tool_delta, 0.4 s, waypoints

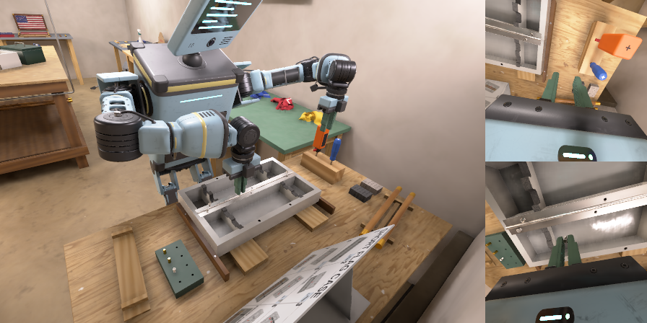R 23 501 610, 1 100 0, 81 0 59, 8. L 346 370 852, -1 100 -1, 80 1 60, 28. Base. Camera 643, 3 54 84, 100 -6 0

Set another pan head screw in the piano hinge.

R534579495500500499492 L500500500501500500500 B500500500
